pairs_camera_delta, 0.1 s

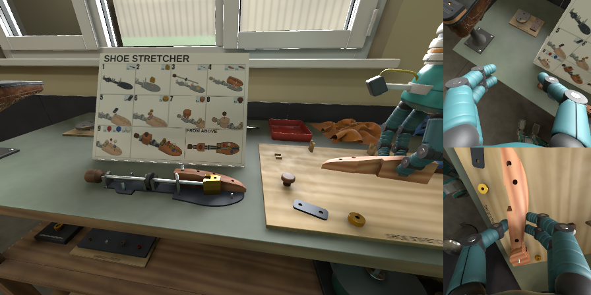R 299 23 289, 0 89 46, 36 -43 83, 23, tips 0 -20 145, 12 22 147, -12 18 147. L -395 -128 231, -23 43 87, 93 -17 33, 69, tips 0 44 145, 12 -43 147, -12 -43 147. Base. Head -7 28. Camera 253, 0 -89 -46

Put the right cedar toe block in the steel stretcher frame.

R: position x=-20 y=-16 z=+3 rotation rx=+1.7 ry=+10.7 rz=+5.6 grip=-14 thumb thumb_x=+0 thumb_y=+14 thumb_z=-5 index index_x=+0 index_y=-12 index_z=-4 middle middle_x=+0 middle_y=-11 middle_z=-4 | L: position x=+0 y=+0 z=+0 grip=+1 index index_x=+0 index_y=+0 index_z=+0 middle middle_x=+0 middle_y=+0 middle_z=+0 | head pan=+0.1 tilt=+0.0
